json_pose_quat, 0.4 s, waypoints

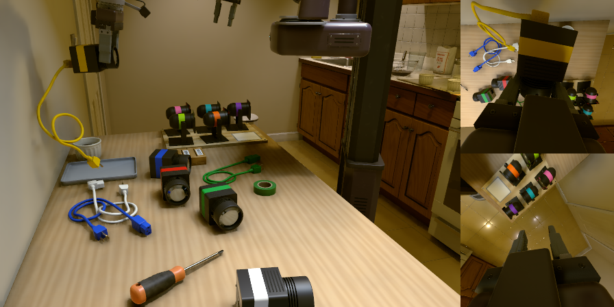R 378 -276 420, 21 4 -98, 98 0 22, 46. L 576 236 332, 15 4 -99, 26 -96 0, 61. Base. Camera 22 1163 434, 21 -91 -35, -98 -22 0
{"right": {"position": [0.378, -0.276, 0.420], "rotation": [0.063, 0.700, 0.706, 0.090], "gripper": 0.046}, "left": {"position": [0.576, 0.236, 0.332], "rotation": [0.009, -0.988, -0.132, -0.079], "gripper": 0.061}, "base": [0.000, 0.000, 0.000]}

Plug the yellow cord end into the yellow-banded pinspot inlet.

{"right": {"position": [0.377, -0.276, 0.420]}, "left": {"position": [0.587, 0.249, 0.192], "rotation": [0.012, -0.988, -0.130, -0.085], "gripper": 0.051}}
